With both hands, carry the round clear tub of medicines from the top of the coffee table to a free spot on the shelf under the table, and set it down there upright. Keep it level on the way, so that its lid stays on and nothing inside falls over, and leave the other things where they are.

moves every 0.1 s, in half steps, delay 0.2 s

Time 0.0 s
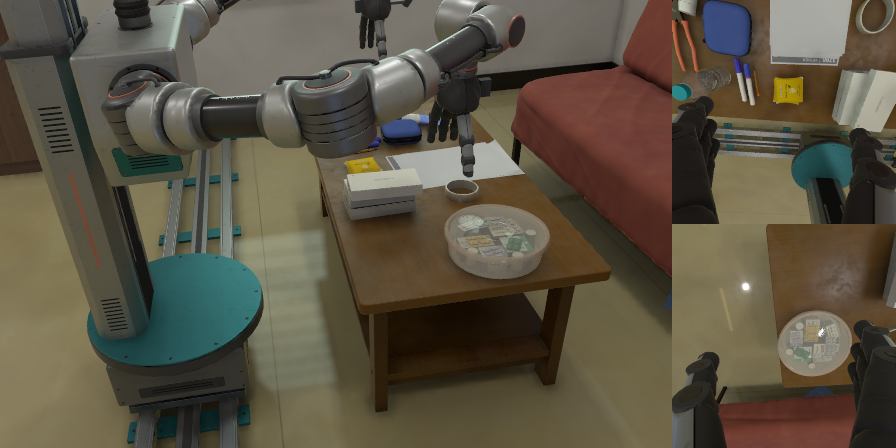C533 R548627507500600500484500599126t500425645i523574647m500574647r477574647e495581445 L520621650500600500516500401126t500576645i523426647m500426647r477426647e448575689

hold
B500502495
B500508483
B500516467
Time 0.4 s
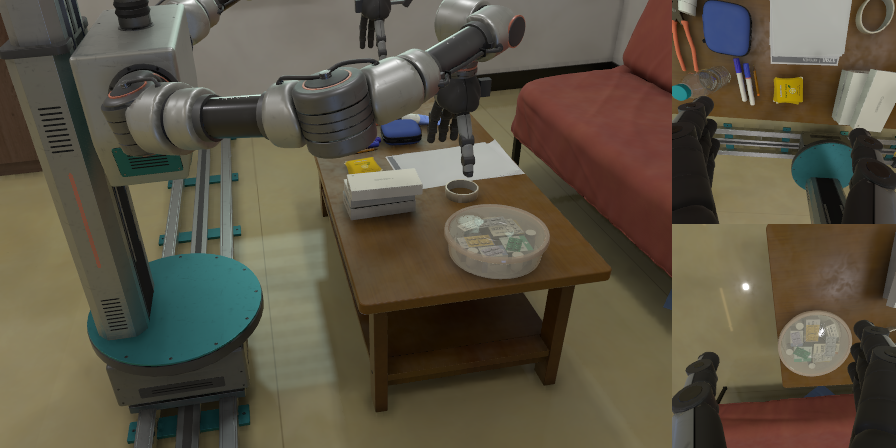C533 R548627507500600500484500599126t500425645i523574647m500574647r477574647e495581445 L521621650500600500516500401126t500576645i523426647m500426647r477426647e448575689

B500524452
B499529441
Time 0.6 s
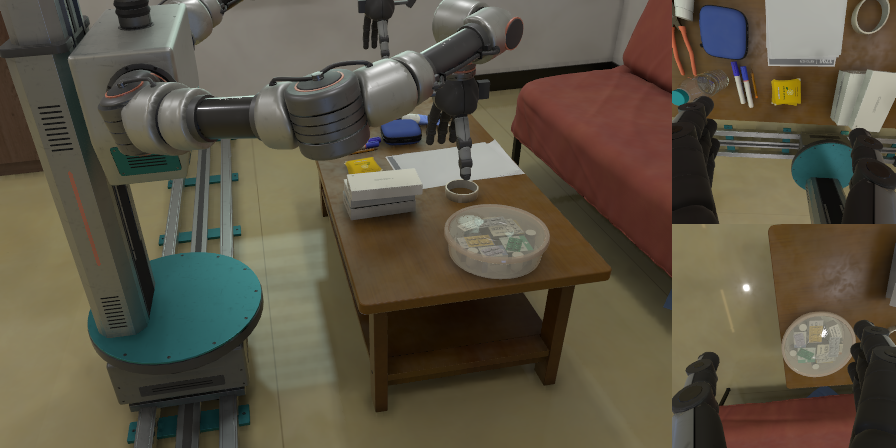C533 R546627502500600500489500599126t500425645i523574647m500574647r477574647e489581443 L525621647500600500511500401126t500576645i523426647m500426647r477426647e454575689

B497532435
B495532433
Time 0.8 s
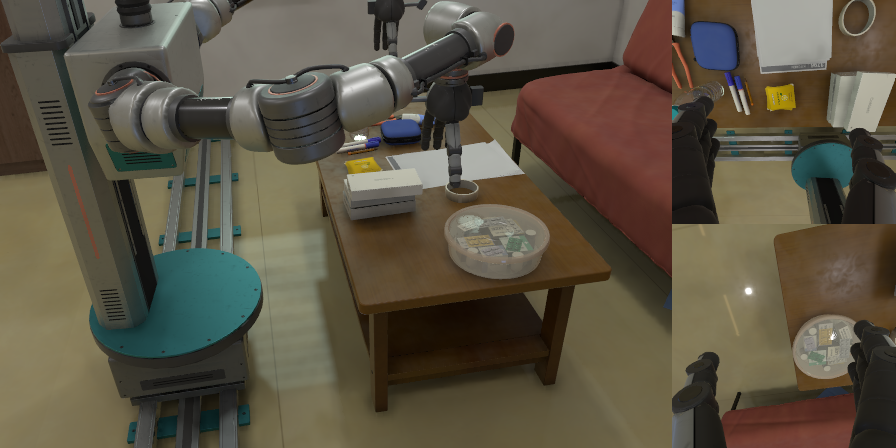C533 R540627495500600500498500600126t500425645i523574647m500574647r477574647e478581440 L532621640500600500502500400126t500576645i523426647m500426647r477426647e466575689

B494530436
B494526443
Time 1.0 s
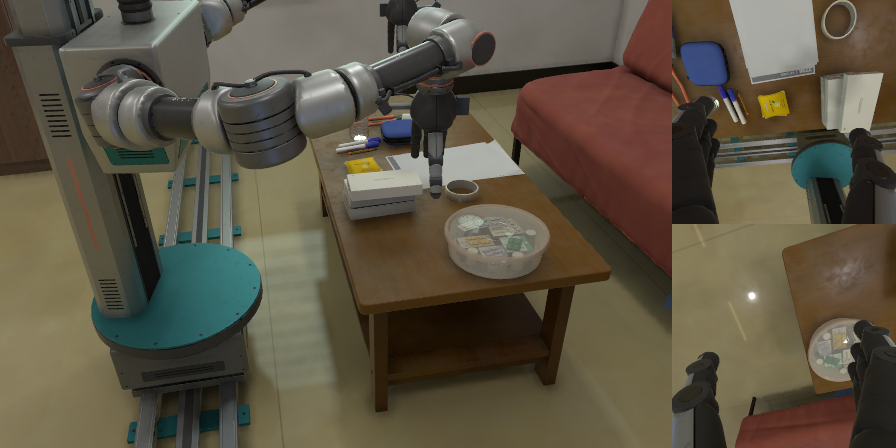C533 R531627486500600500508500600126t500425645i523574647m500574647r477574647e464581438 L538621632500600500492500400126t500576645i523426647m500426647r477426647e477575687

B494520454
B495513468
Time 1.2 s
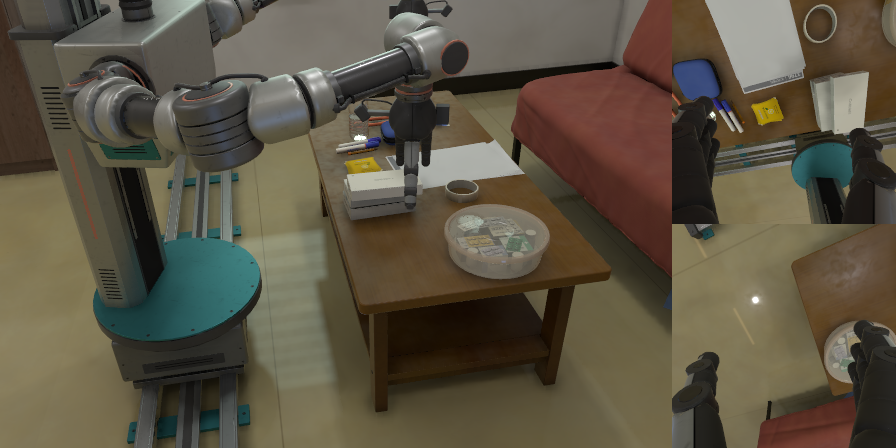C533 R522627479500600500517500598126t500425645i523574647m500574647r477574647e451581438 L542621624500600500483500401126t500576645i523426647m500426647r477426647e487575684

B498506484
hold
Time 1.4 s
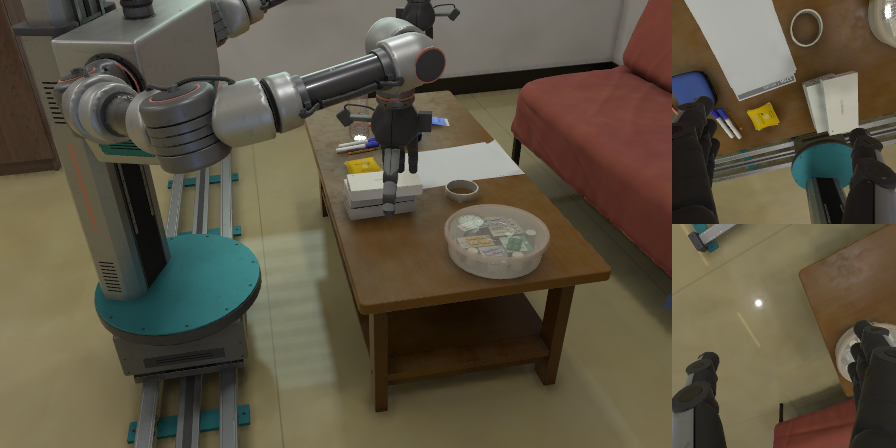C533 R516627475500600500523500597126t500425645i523574647m500574647r477574647e443581438 L544621618500600500478500403126t500576645i523426647m500426647r477426647e492575682

hold
hold
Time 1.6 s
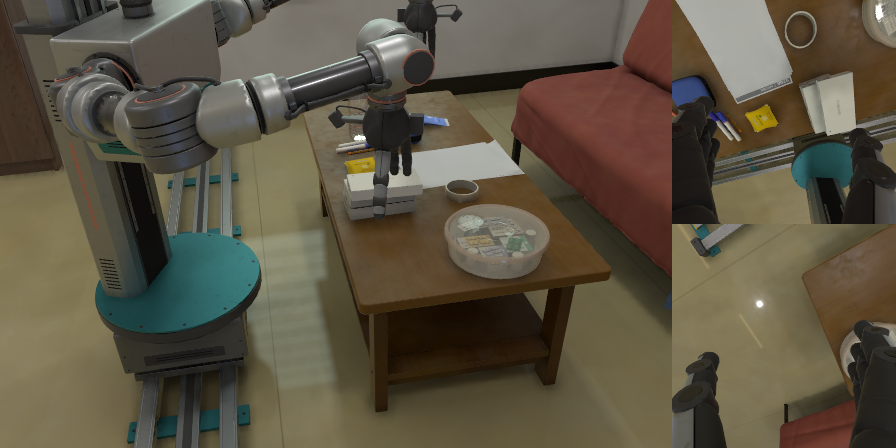C533 R515627475500600500524500597126t500425645i523574647m500574647r477574647e442581437 L545621617500600500477500403126t500576645i523426647m500426647r477426647e493575681

hold
hold
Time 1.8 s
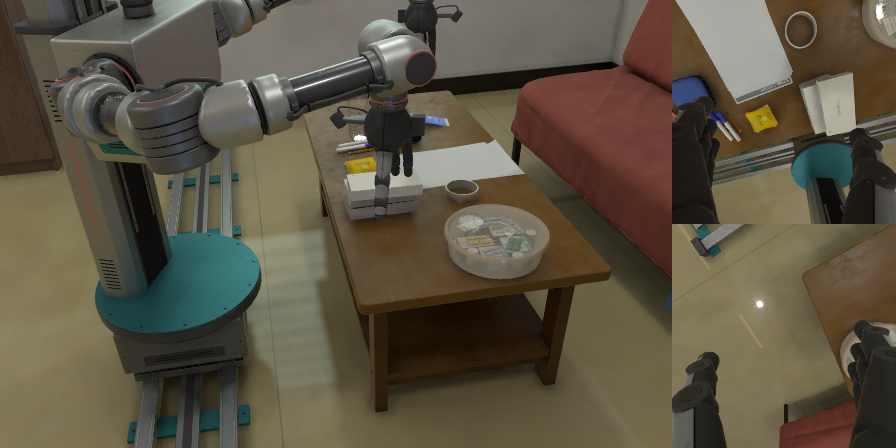C533 R515627475500600500523500597126t500425645i523574647m500574647r477574647e442581437 L545621617500600500477500403126t500576645i523426647m500426647r477426647e493575681

R504504503507492492500 L506500494491490496500t500499500i500501500m500501500r500501500
R507510508515484482500 L512500489479478491500t500493500i500507500m500507500r500507500
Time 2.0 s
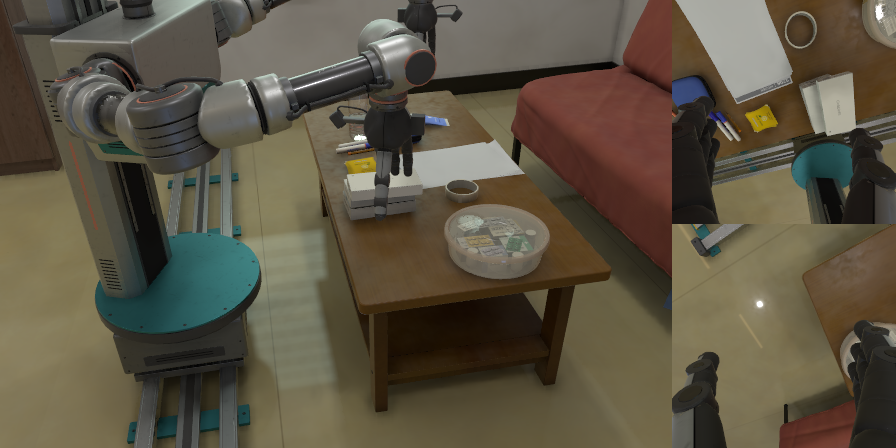C533 R515627475500600500523500597126t500425645i523574647m500574647r477574647e442581437 L545621617500600500477500403126t500576645i523426647m500426647r477426647e493575681

R511518512524474473500 L517500481465466487500t500488500i500512500m500512500r500512500
R515524514533468465500 L521502477455456489500t500489500i500511500m500511500r500511500
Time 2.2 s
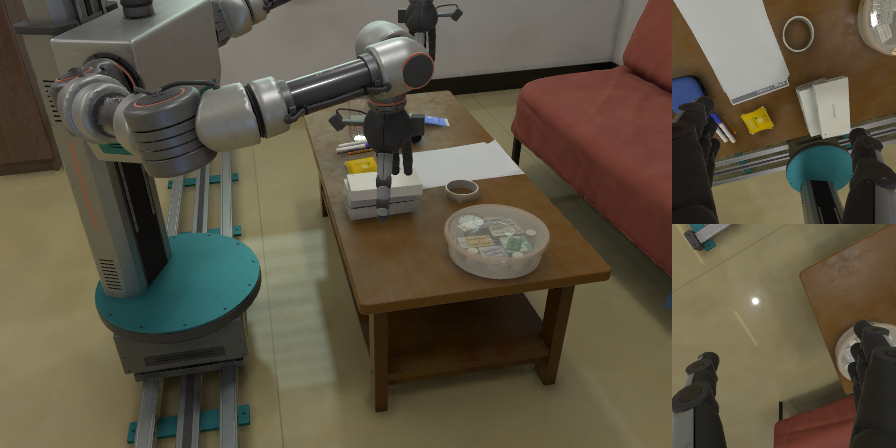C533 R517628476509599508514491599126t500425645i523574647m500574647r477574647e440583435 L547621615505599489488490401123t500572645i523431647m500431647r477431647e492577684

R516526516539468464500 L525504475445452496500t500491500i500511500m500511500r500511500
R518528515542470465500 L525506472440452504500t500493500i500511500m500511500r500511500
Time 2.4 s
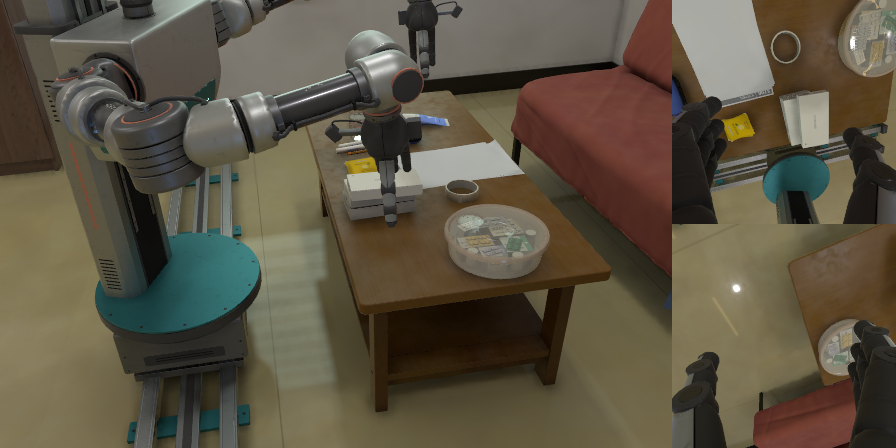C533 R518631478517597518503481598126t500425645i523574647m500574647r477574647e435588431 L548621613510597477500477403111t500566645i523437647m500437647r477437647e490580688

R518528515543474467500 L526508474441452513500t500494500i500511500m500511500r500511500
R518528515542480469500 L525508475440454520500t500494500i500511500m500511500r500511500
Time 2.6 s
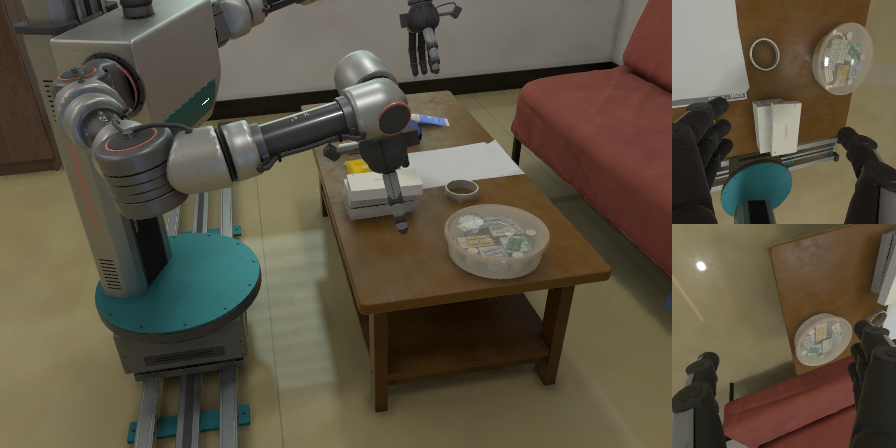C533 R520633480526590535489466593126t500425645i523574647m500574647r477574647e430595427 L551622609515590459518457412101t500562646i523443647m500443647r477443647e487585693

R518528515542486472500 L526510476441456526500t500493500i500511500m500511500r500511500
R518526515544488475500 L524512477443458534500t500492500i500511500m500511500r500511500e488546516
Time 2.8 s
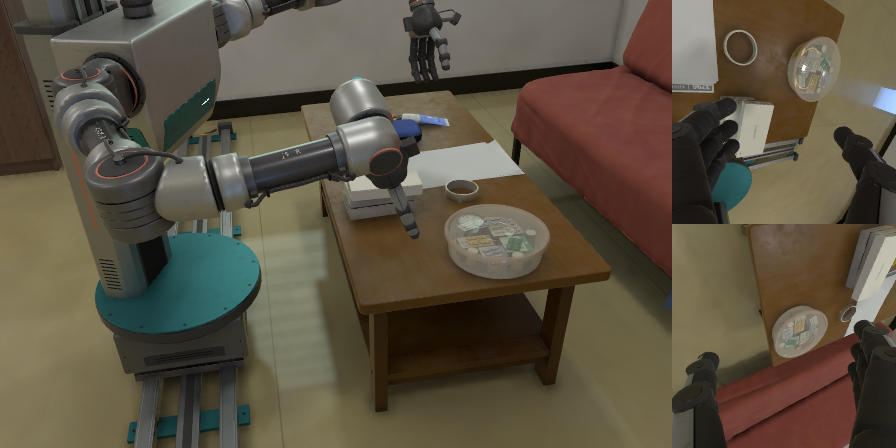C533 R522636482532580551477454586126t500425645i523574647m500574647r477574647e426603425 L554622606517580443536441428091t500558646i523450647m500450647r477450647e485591696

R520526514543492478500 L523512476444462539500t500491499i500504500m500504500r500504500e490544510
R520528514542496481500 L523514476446464542500t500490499i500505500m500505500r500505500
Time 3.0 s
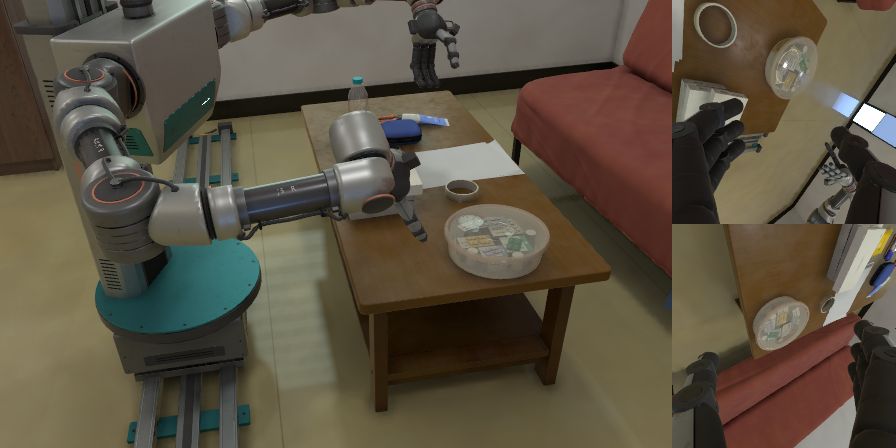C533 R524638484536567565468444576126t500425645i523574647m500574647r477574647e424610425 L557623603517569430554434448081t500555646i523456647m500456647r477456647e484596698

R516528516542500485500 L524514477448466546500t500490500
R516526516540504489500 L522514478450468549500t500499500i500501500m500501500r500501500
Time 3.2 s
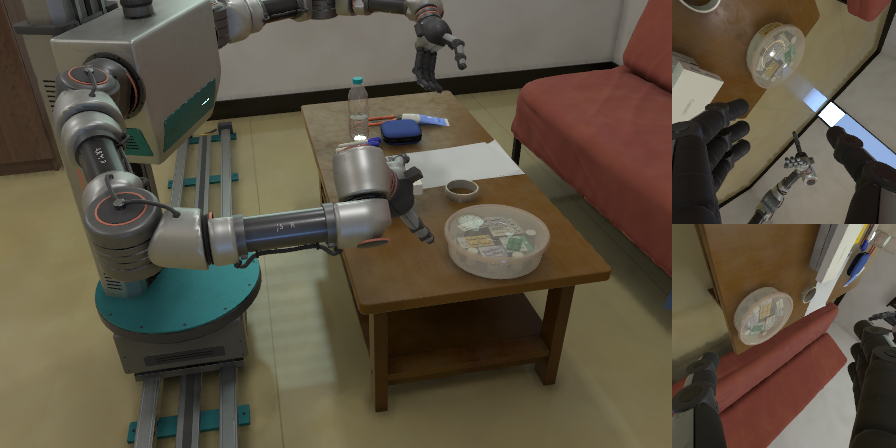C533 R527641486539554575462435566126t500425645i523574647m500574647r477574647e422618426 L559624600518557420571436470074t500550645i523458647m500458647r477458647e484601698

R516526516539506492500 L520516479452470553500t500490499i500507499m500507499r500507499
R516524516538508495500 L519518478453472554500t500499500i500501500m500501500r500501500
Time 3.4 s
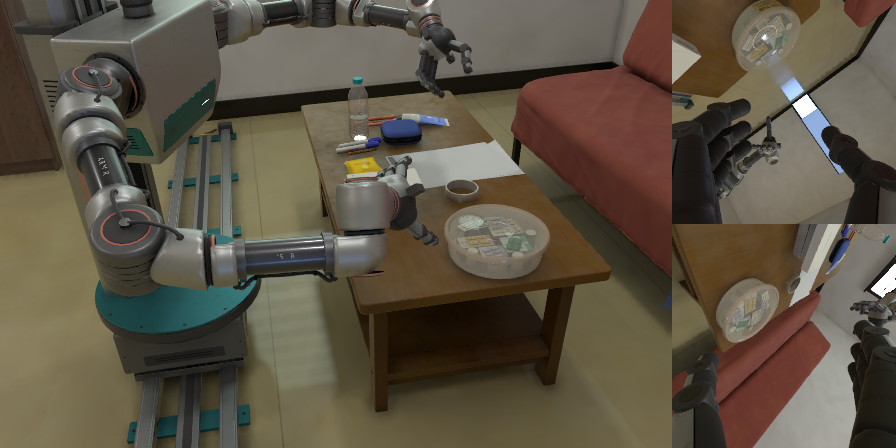C533 R528644488542540581460428556126t500425645i523574647m500574647r477574647e421625428 L562625598518544412584447491068t500546645i523460647m500460647r477460647e484606698

R516524516537510497500 L521516477454472556500t500496500
R515524514535512501500 L519516478455474558500t500498500
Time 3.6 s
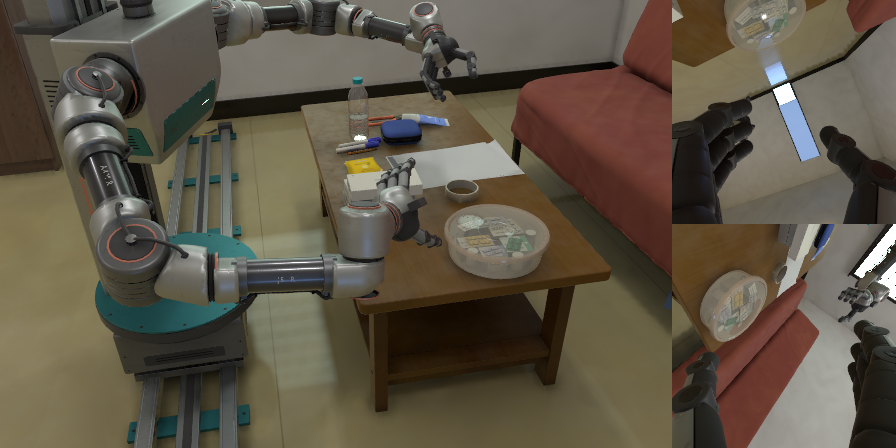C533 R530646490545527585460421546126t500425645i523574647m500574647r477574647e421632431 L564627595520532408594466508061t500542645i523463646m500463646r477463646e483612697

R514524517534514504500 L518518479457476559500t500497500i500499500m500499500r500499500
R514522517533516506500 L519518478458478560500
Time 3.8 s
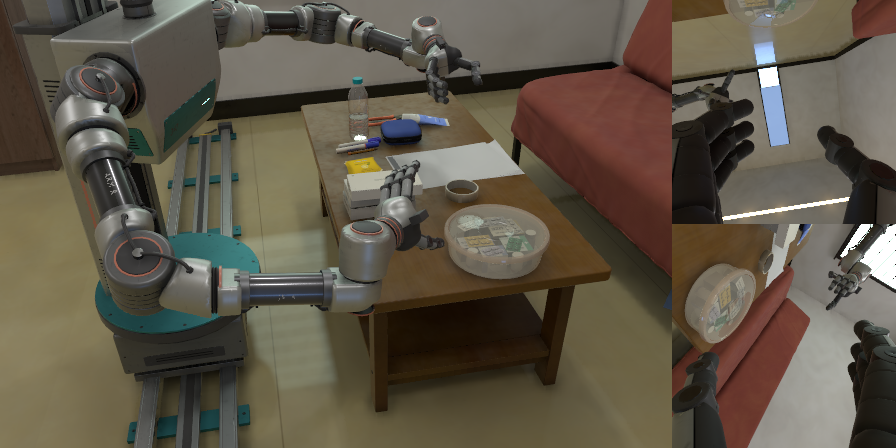C533 R532648491549516586462415537126t500425645i523574647m500574647r477574647e420639434 L566628593523521405597490522063t500542645i523462647m500462647r477462647e483617695

R514520517530516508500 L519518478459478562500
R514520517529516511500 L517518477461478561500
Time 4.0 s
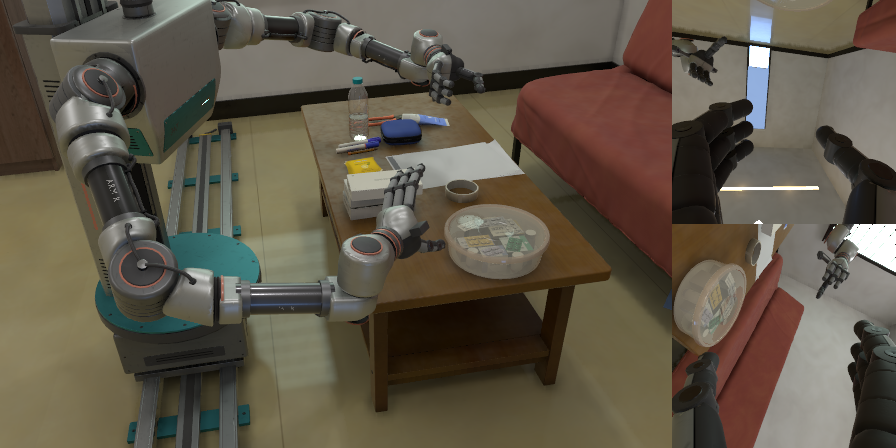C533 R534650493553506584466410528126t500425645i523574647m500574647r477574647e419645437 L569630590527512405594517529061t500541645i523462647m500462647r477462647e483622694

R512520516528518514500 L516518480462480563500
R512520516528518517500 L518518479462482563500
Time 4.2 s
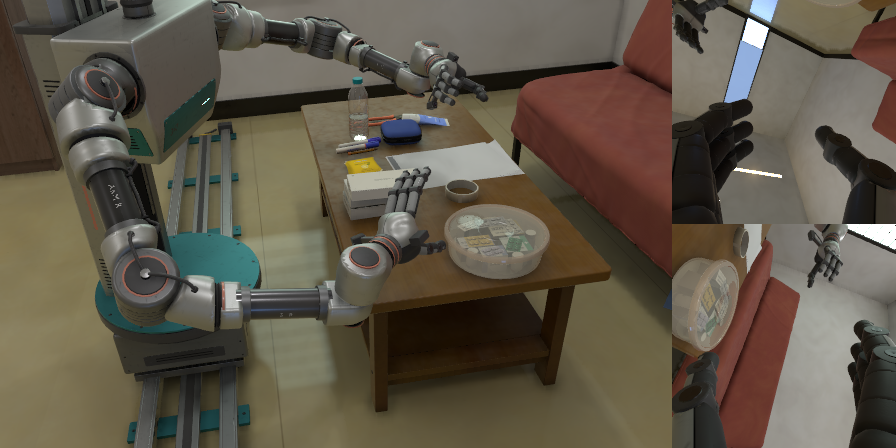C533 R536653495559498580473405517126t500425645i523574647m500574647r477574647e418650440 L571632587535504406581550532061t500540645i523462647m500462647r477462647e483626692

R512518516527516519500 L519520480462482563500
R513518518526516522500 L518520479463482565500
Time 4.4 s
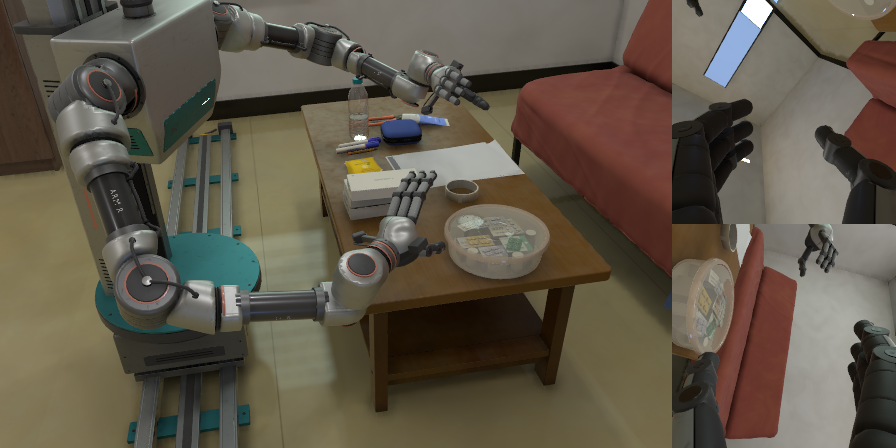C533 R537654497564495577478403511126t500425645i523574647m500574647r477574647e417654442 L573634586539501408568567529061t500540645i523462647m500462647r477462647e483630690

R514516517524516523500 L516520480465482564500
R513518515523516524500 L516520480465484564500
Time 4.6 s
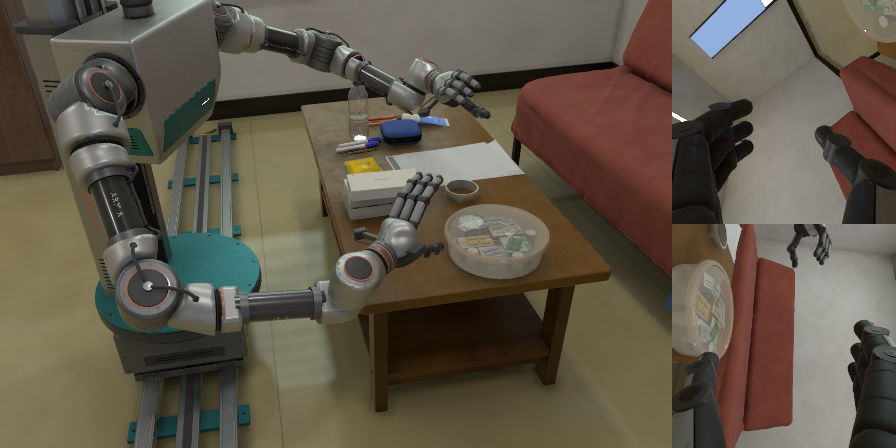C533 R539656498568493573487401502126t500425645i523574647m500574647r477574647e415657445 L575636583545498411547586522061t500540645i523462647m500462647r477462647e482634688

R512518516522516527500 L517520481463484565500
R512516516523514528500 L518520479464484566500
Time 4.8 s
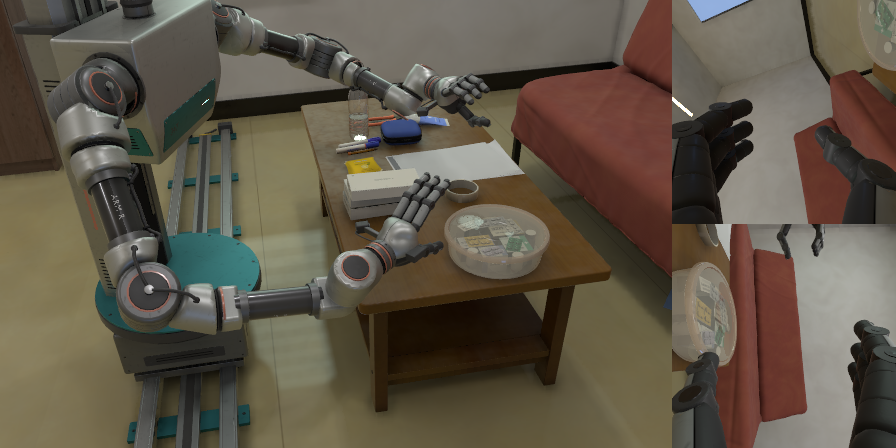C533 R540658500573493568496400494126t500425645i523574647m500574647r477574647e415659446 L577638581550498414523597512061t500540645i523462647m500462647r477462647e482638686

R512516516523512528500 L518522479466484565500
R513516515522512531500 L517520481466486565500
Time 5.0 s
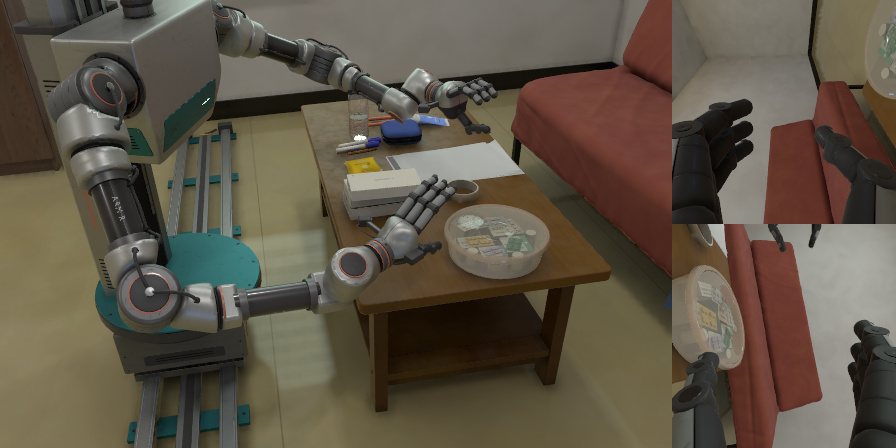C533 R542660502577495563506401485126t500425645i523574647m500574647r477574647e414660447 L579641579556500417497600498061t500540645i523462647m500462647r477462647e482642683

R513516515522512531500 L517522481466486565500
R513516515522512531500 L517522481466484565500
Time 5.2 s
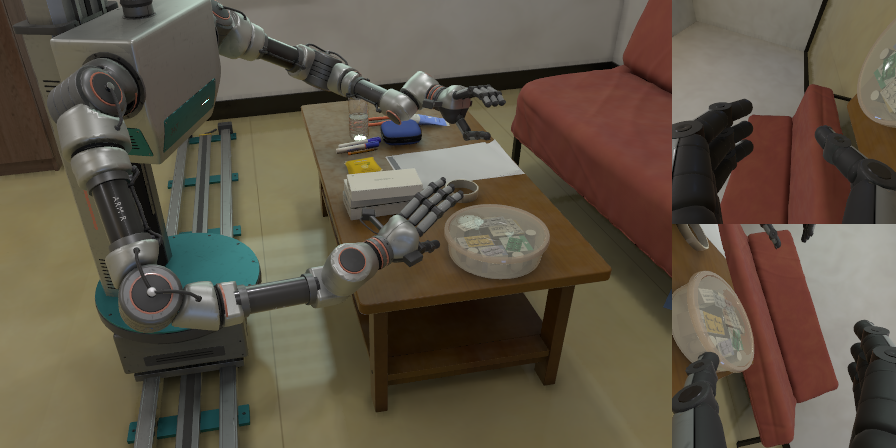C533 R543662503581499559517405475126t500425645i523574647m500574647r477574647e415661448 L581643577559504420472595484061t500540645i523462647m500462647r477462647e482645679

R513514515523510533500 L517524481466484565500e494546448
R512514514523508533500 L517522481465484564500e497540446
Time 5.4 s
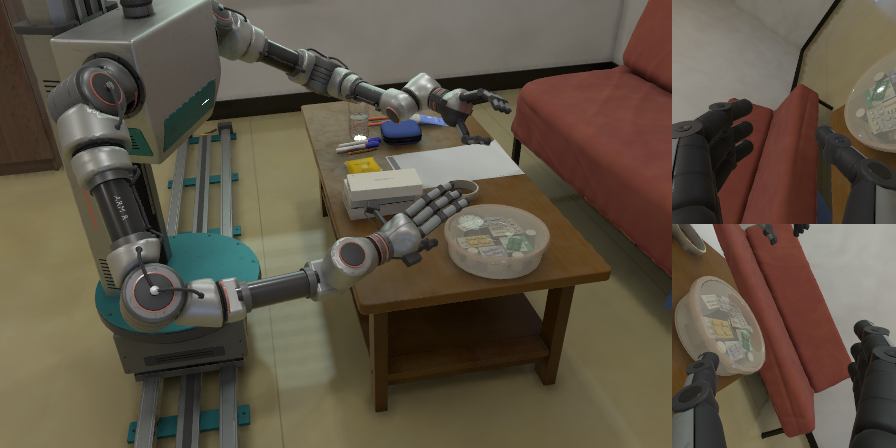C533 R545664505583504556527410466126t500425645i523574647m500574647r477574647e416660448 L583646575562509422451582470061t500540645i523462647m500462647r477462647e482649675

R512514514523508533500 L517522481463486565500e500532447
R512514514524508535500 L517524481464486566500e503526448
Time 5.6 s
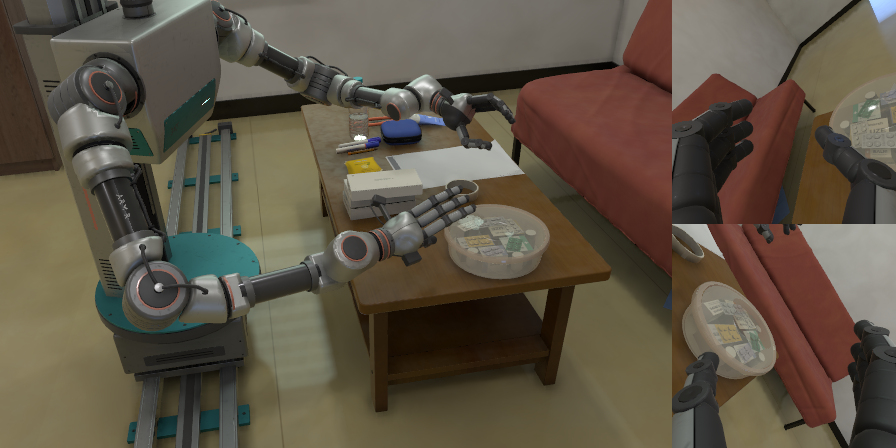C533 R547666507584510553539420455126t500425645i523574647m500574647r477574647e418658447 L585649572564515424432556454061t500540645i523462647m500462647r477462647e481653669

R512514514526508534500 L517526481466484565500e505520447
R512514514525508532500 L520524482465484564500
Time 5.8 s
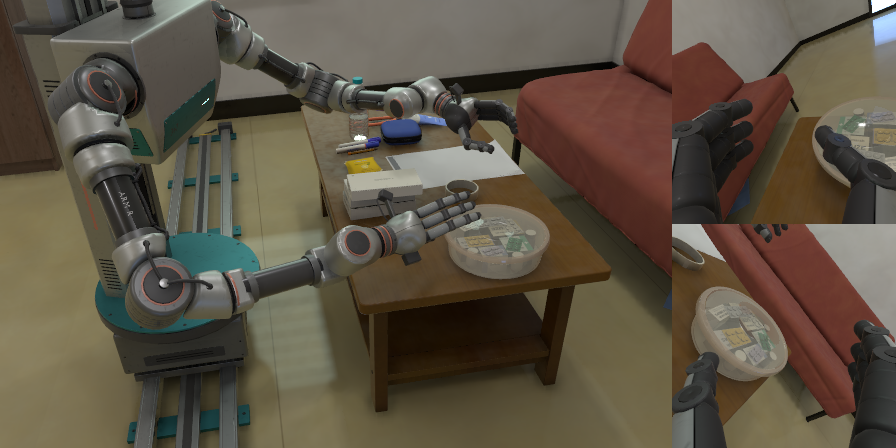C533 R548668508584515552545427448126t500425645i523574647m500574647r477574647e421656446 L587652571563519425424537446061t500540645i523462647m500462647r477462647e482656664

R515514514525506532500 L517524481462484563500
R514516513528506533500 L517526481462482563500
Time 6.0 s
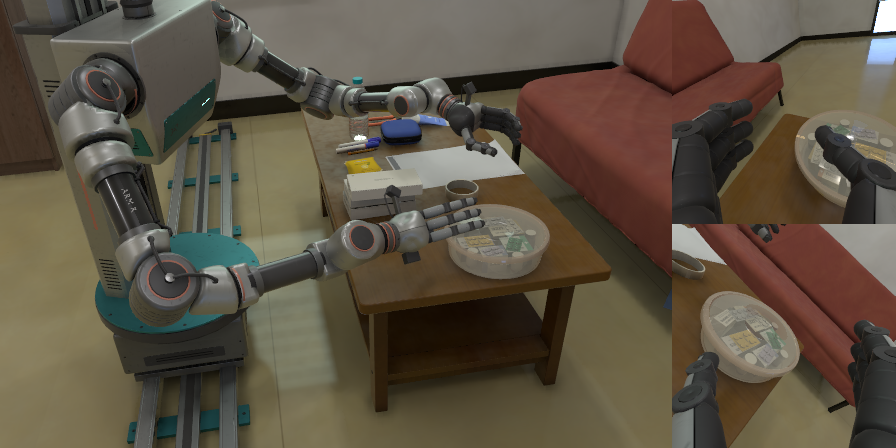C533 R549669510583520551552439440126t500425645i523574647m500574647r477574647e423654446 L589655569562525425422509438061t500540645i523462647m500462647r477462647e482657658

R514516513529508532500 L517528481462482563500
R512514514528510530500 L518526483462482563500
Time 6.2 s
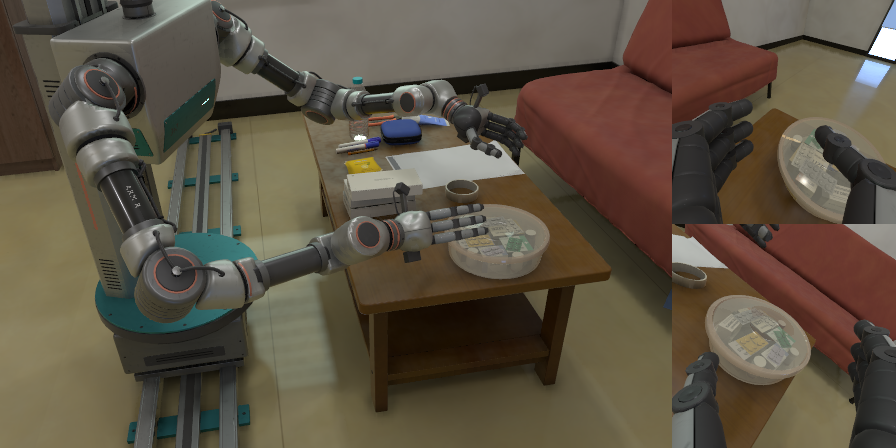C533 R551671511582524552557453433126t500425645i523574647m500574647r477574647e426651445 L591658566560529425427481434061t500540645i523462647m500462647r477462647e483658652

R512514514527510528500 L516526484463482560500
R511512512526508526500 L514524485466484554500
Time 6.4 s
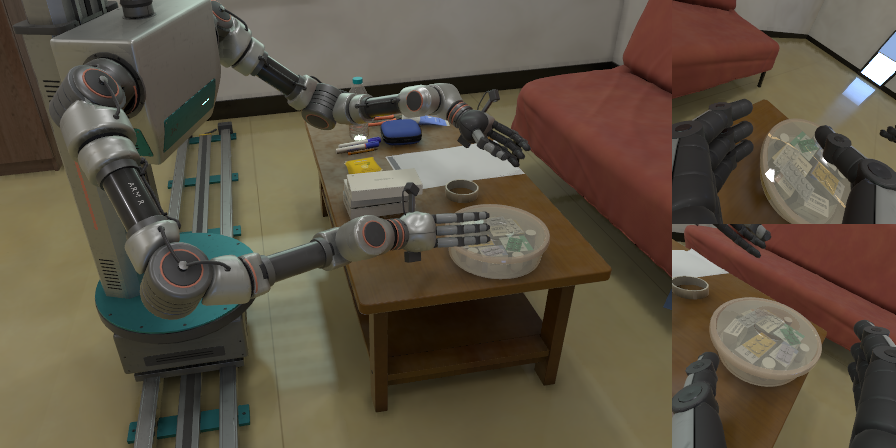C533 R553673513580529552559471425126t500425645i523574647m500574647r477574647e429650446 L593661564557532424443449436061t500540645i523462647m500462647r477462647e484659646

R509508508521508520500 L511518487473486543500
R506506506515506514500 L508512491482490529500
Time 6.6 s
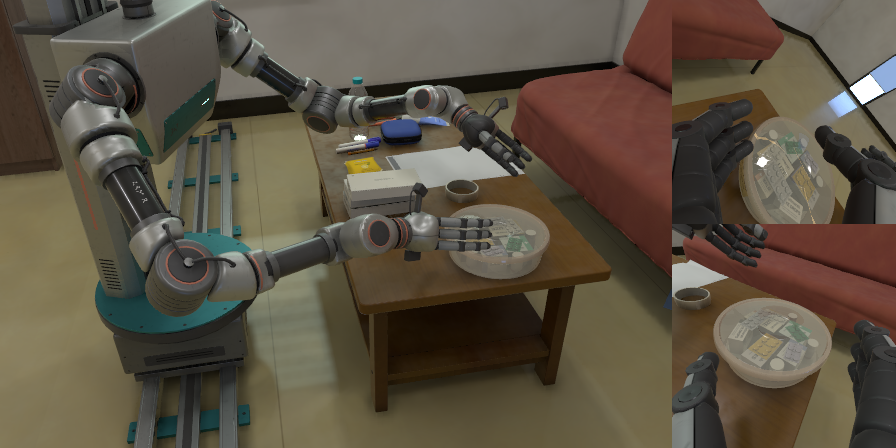C533 R554674514579530553559482421126t500425645i523574647m500574647r477574647e431649447 L594664563555533424455435439061t500540645i523462647m500462647r477462647e484659641

R502504503508502507500 L504506495490494515500
hold
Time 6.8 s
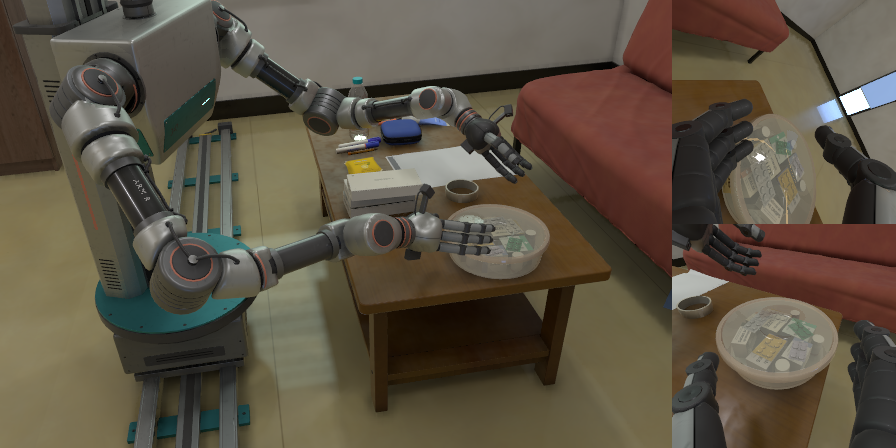C533 R554675515579532553558490419126t500425645i523574647m500574647r477574647e432649448 L595665561554534423466425443061t500540645i523462647m500462647r477462647e485658638

hold
hold
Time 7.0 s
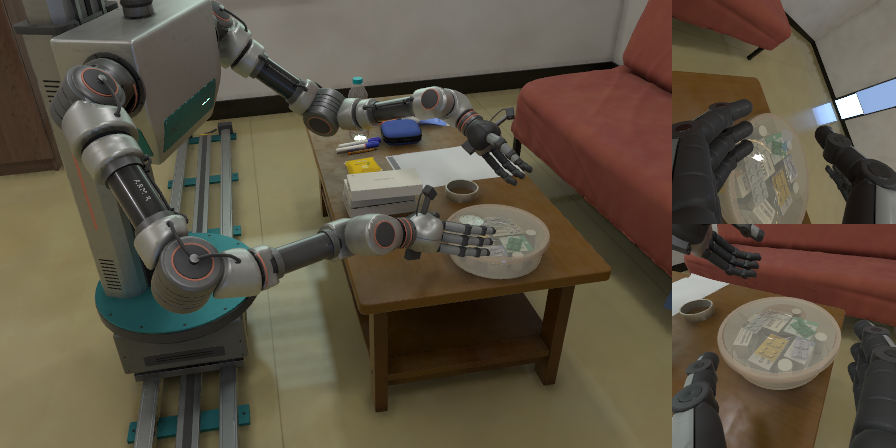C533 R554675515579532553558492419126t500425645i523574647m500574647r477574647e432649448 L595665561554534423468424444061t500540645i523462647m500462647r477462647e485658638

Ri500502499r500502499
Ri500509496r500509496
Ri500517491r500517491
Ri500517491r500517491
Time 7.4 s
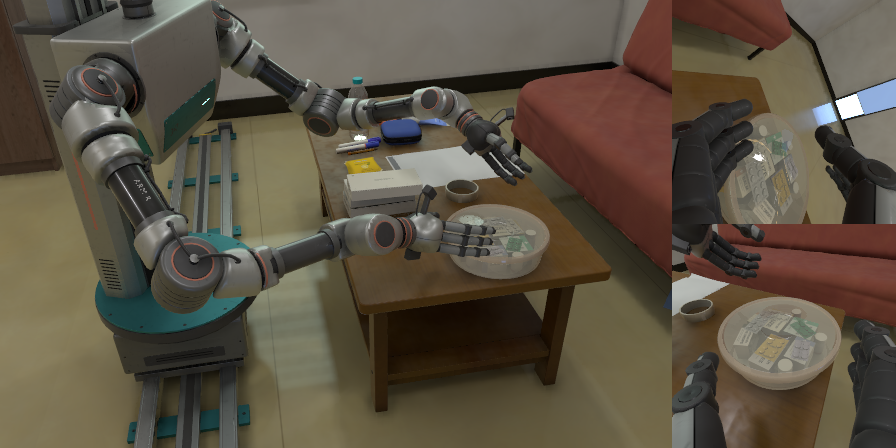C533 R554675515579532553558492419126t500425645i523575646m500574647r477575646e432649448 L595665561554534423468424444061t500540645i523462647m500462647r477462647e485659638

Ri500520487r500520487
Ri500515489r500515489
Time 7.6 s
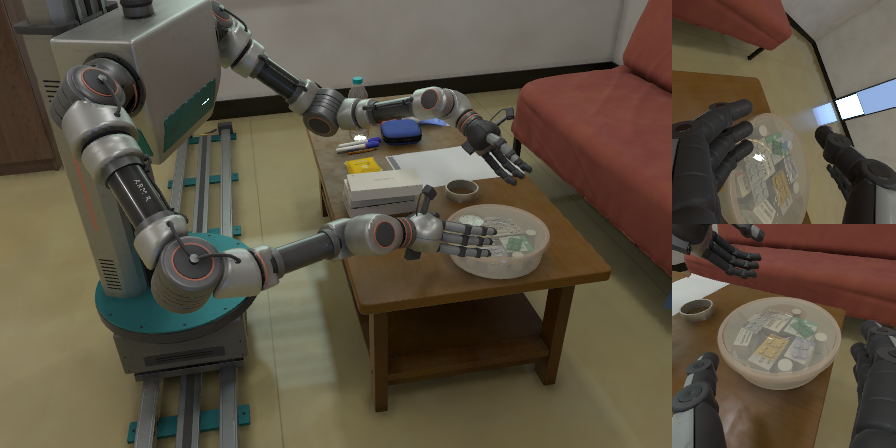C533 R554675515579532553558492419126t500425645i523585641m500574647r477585641e432649448 L595665561554534423468424444061t500540645i523462647m500462647r477462647e485659638

hold
hold
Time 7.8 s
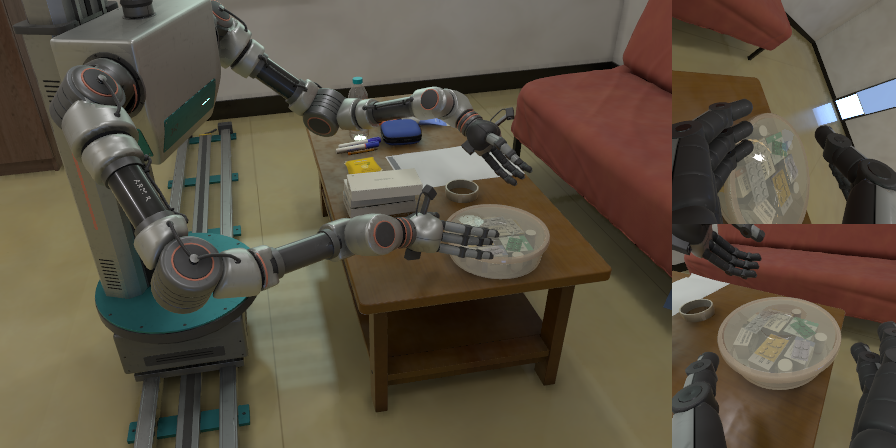C533 R554675515579532553558491419126t500424645i523596634m500574647r477597634e432649448 L595665561554534423468424444061t500540645i523462647m500462647r477462647e485659638

Rr500503497
R501508502500502500500r500503497 L503508501
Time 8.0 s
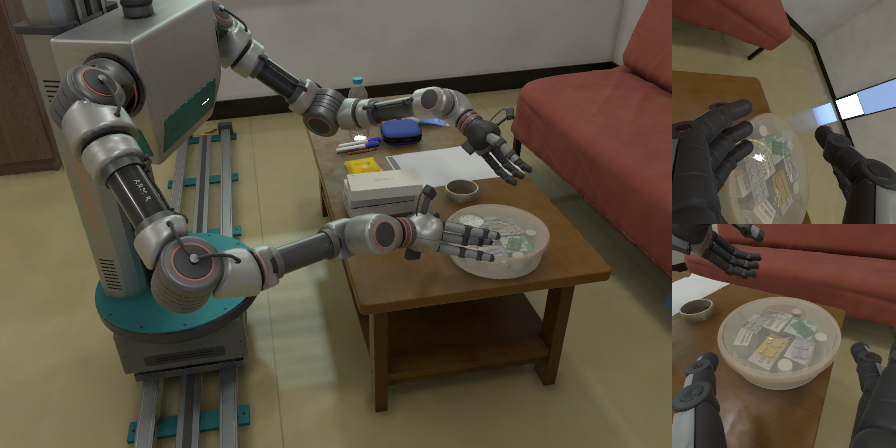C533 R554675515579532553558491419126t500424645i523602630m500574647r477601631e432649448 L595665561554534423468424444061t500540645i523462647m500462647r477462647e485659638

R502520503 L504522503499502498500
R502538503500502500500 L504540503
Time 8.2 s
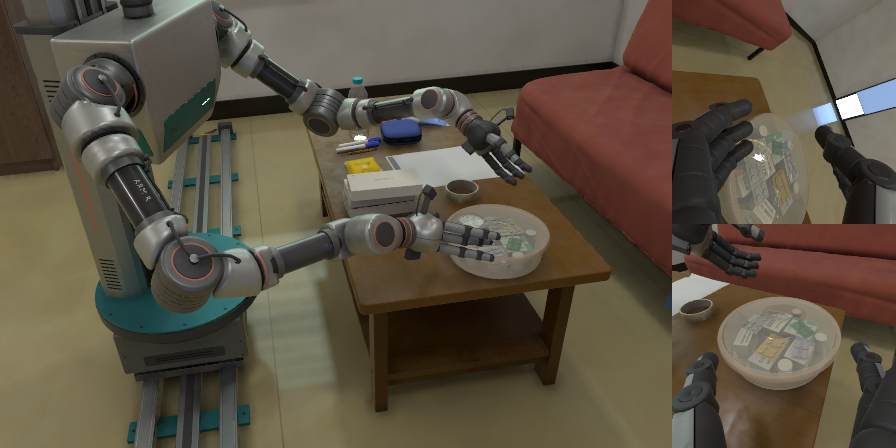C533 R554675515579532553558491419126t500424645i523603629m500574647r477600631e432650448 L595665561554534423468424444061t500540645i523462647m500462647r477462647e485658638

R501554502500504500500 L504554503496502497500e499502503
R502564503 L503564501
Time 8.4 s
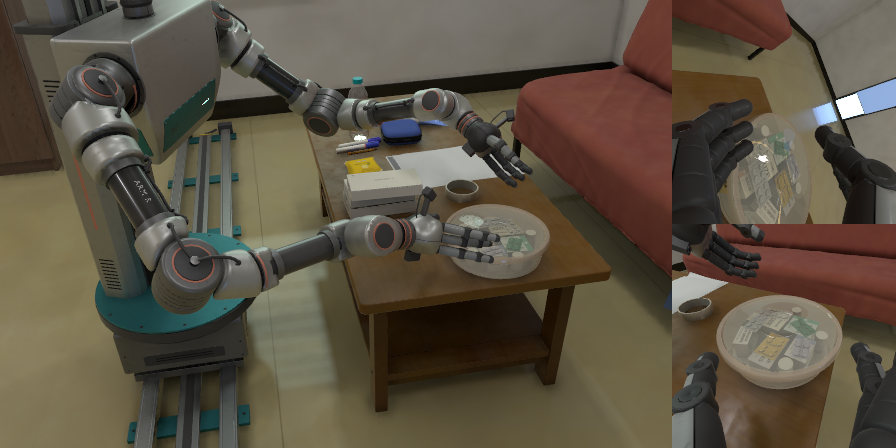C533 R555678515579532552557491418126t500424645i523603629m500574647r477600631e431652450 L595669562554534423467424444061t500540645i523462647m500462647r477462647e484659637

R505566502 L503568501
R511560503 L500560496
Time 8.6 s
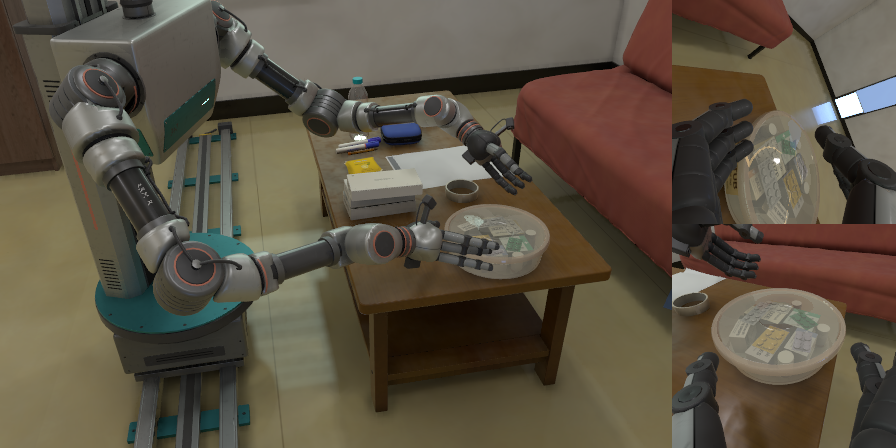C533 R555685516580532551556491418126t500424645i523603629m500574647r477600631e430656454 L596675562553532422466423445061t500540645i523462647m500462647r477462647e484659637

R518548508 L495546491
R523532512 L492532486
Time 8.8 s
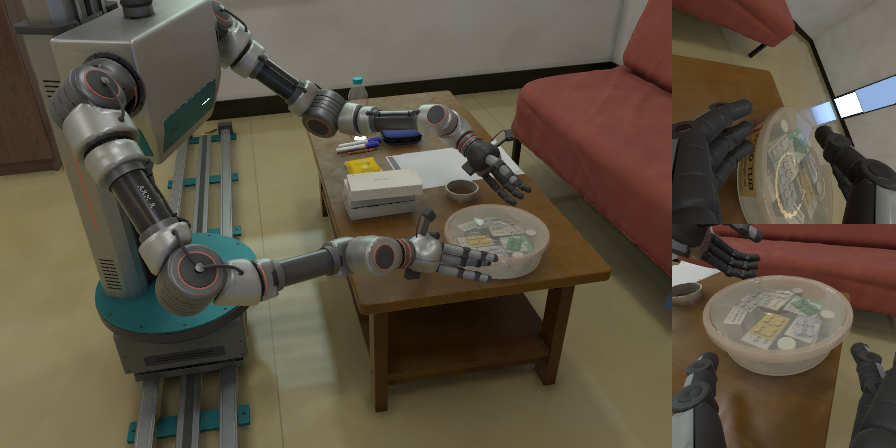C533 R556692516580532551556491418126t500424645i523603629m500574647r477600631e431658457 L596683562553532422466423446061t500540645i523462647m500462647r477462647e484659636

R524518514 L491518484
R521508513 L490508483
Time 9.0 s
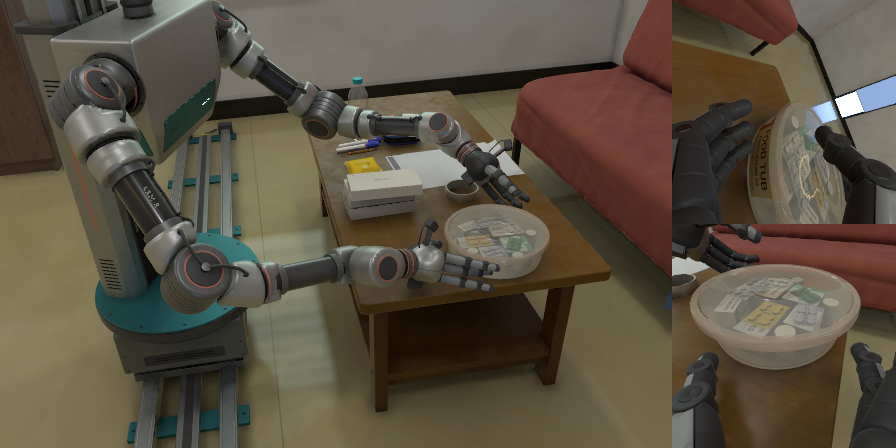C533 R558697517580531551556492418126t500424645i523603629m500574647r477600631e434659460 L595687560553532422466423446061t500540645i523462647m500462647r477462647e483660634

R517502513 L491502484
R511500515 L492500486
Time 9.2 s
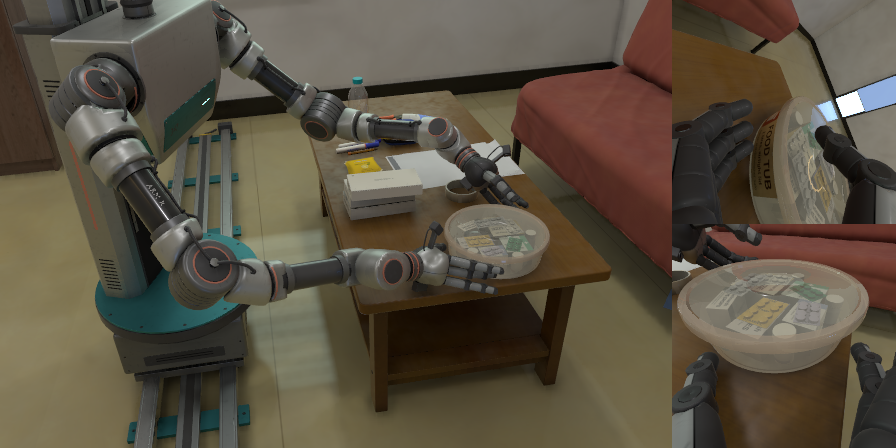C533 R561698518580531551556492418126t500424645i523603629m500574647r477600631e436659462 L594689559554532422466423446061t500540645i523462647m500462647r477462647e483661633

R507500512 L493500488
R504500511 L493502488
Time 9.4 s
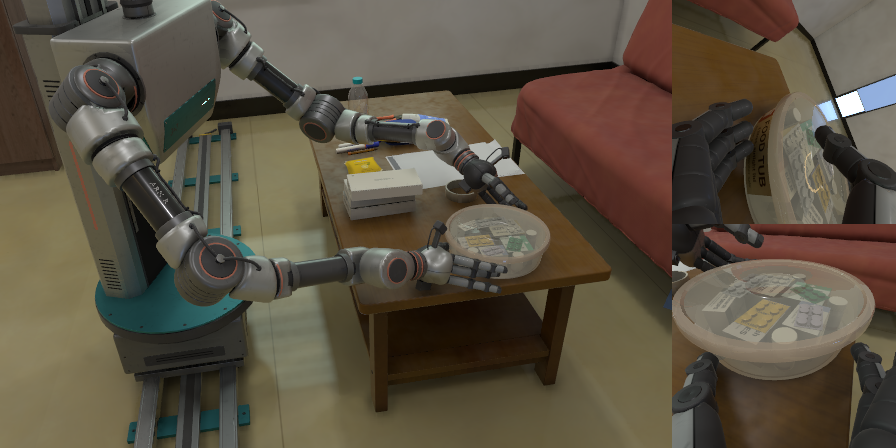C533 R562699520580532551556492418126t500424645i523603629m500574647r477600631e438659464 L593689557554532422466423445061t500540645i523462647m500462647r477461647e482661633

R504500511 L494502490r500502500
L495500491
